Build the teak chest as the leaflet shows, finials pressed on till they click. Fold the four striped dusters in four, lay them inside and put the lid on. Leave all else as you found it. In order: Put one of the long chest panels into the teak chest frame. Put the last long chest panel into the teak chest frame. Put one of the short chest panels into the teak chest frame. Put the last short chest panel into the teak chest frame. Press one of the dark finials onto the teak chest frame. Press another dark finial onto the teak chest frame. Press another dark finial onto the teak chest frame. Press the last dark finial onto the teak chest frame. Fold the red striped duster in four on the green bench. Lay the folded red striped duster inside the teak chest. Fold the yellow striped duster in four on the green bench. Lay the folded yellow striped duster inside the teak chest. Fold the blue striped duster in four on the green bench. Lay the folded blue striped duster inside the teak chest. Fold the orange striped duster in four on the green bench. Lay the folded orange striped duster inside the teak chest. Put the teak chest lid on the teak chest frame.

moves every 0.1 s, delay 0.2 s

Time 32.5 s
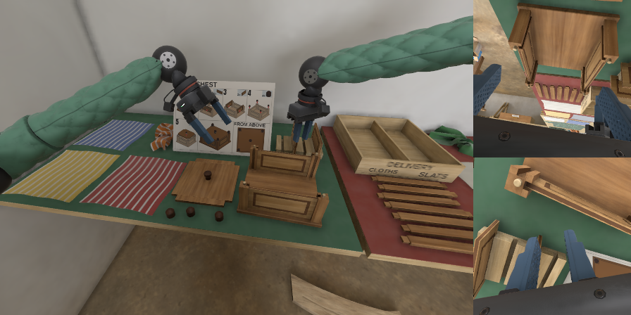C537 R553587400500600500406500465028e643492321 L485568375558578476537500593110e352568327

R506499535500517500500e481506522
R506499535501517500500e480505521
R506500535501517499500e479505521
R505499532501516499500e478505521
R504500528501514500500
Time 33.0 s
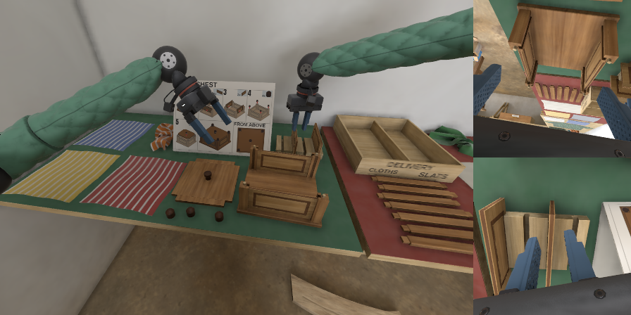C537 R556588417500600500400500493028e637492327 L486568375558578476537500593110e352568327

R503503522501511500500
R503507514501507500500
R501513507500504500500
R500517504
R499520501
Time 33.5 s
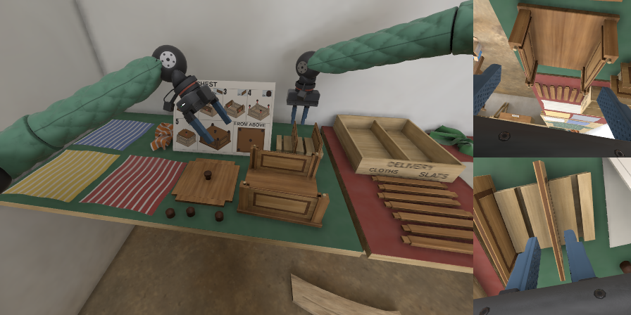C537 R559591432500600500401500517028e630494334 L486567375558578476537500593110e352568327

R500522499
R500521498
R500520498
R499515499
R499509499
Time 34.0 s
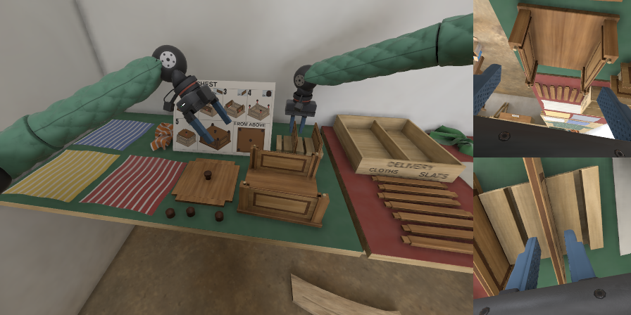C537 R559603433500600500402500518028e629499337 L486567375558578476537500593110e352568327

R499503499
hold
hold
R499498499500500500472
hold
hold
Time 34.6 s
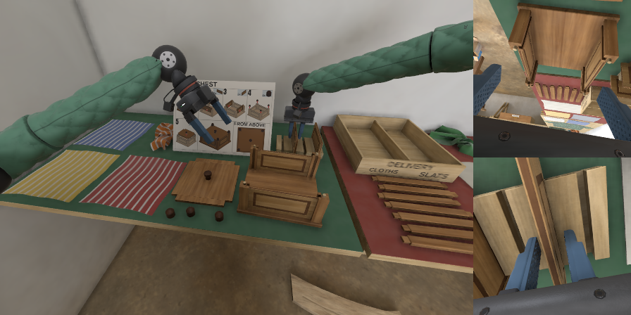C537 R559607433500600500402500518028e629500338 L486567375558578476537500593110e352568327

hold
hold
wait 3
R500494498
R500489498
R499482499
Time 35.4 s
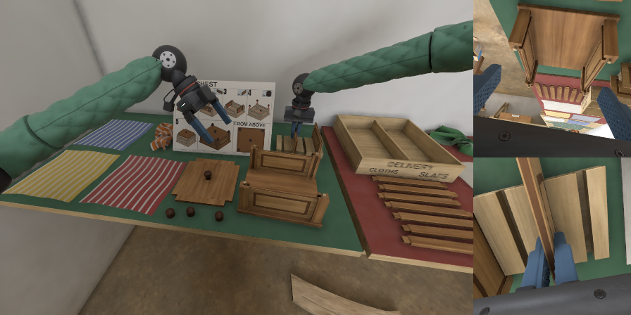C537 R559607433500600500402500518007e629500338 L486567375558578476537500593110e352568327

R499476499
R499468499
R499463499
R499458499
R499458497
